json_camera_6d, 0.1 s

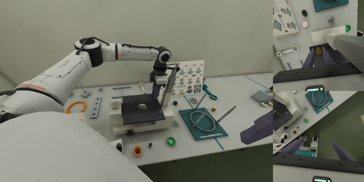R 288 122 158, 0 74 67, 81 40 -44, 128. L 117 29 586, 0 74 67, 8 67 -74, 33. Base. Head 36 42. Camera 1357, 0 -74 -67
{"right": {"position": [0.288, 0.122, 0.158], "rotation": [0.589, -0.542, 0.600, 0.808, 0.396, -0.436], "gripper": 0.128}, "left": {"position": [0.117, 0.029, 0.586], "rotation": [0.997, -0.048, 0.059, 0.076, 0.668, -0.740], "gripper": 0.033}, "base": [0.000, 0.000, 0.000], "head": [0.630, 0.734]}

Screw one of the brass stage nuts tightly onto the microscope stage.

{"right": {"position": [0.288, 0.122, 0.158], "rotation": [0.589, -0.542, 0.600, 0.808, 0.395, -0.437], "gripper": 0.128}, "left": {"position": [0.117, 0.029, 0.586], "rotation": [0.975, -0.146, 0.168, 0.222, 0.650, -0.727], "gripper": 0.020}, "base": [0.000, 0.000, 0.000], "head": [0.629, 0.734]}
